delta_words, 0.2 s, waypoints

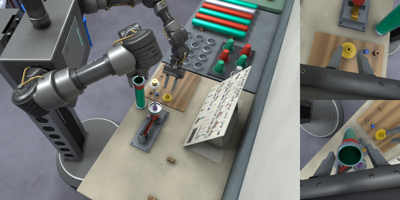R -78 901 754, 0 100 0, 84 0 54, 76. L 79 1030 813, -27 82 -51, -89 0 46, 35. Base. Camera 1109, -2 82 58, 100 2 0

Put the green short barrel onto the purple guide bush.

R right 0 tipaway 1 close 26 L down 1 away 1 tipaway 0 B500500500
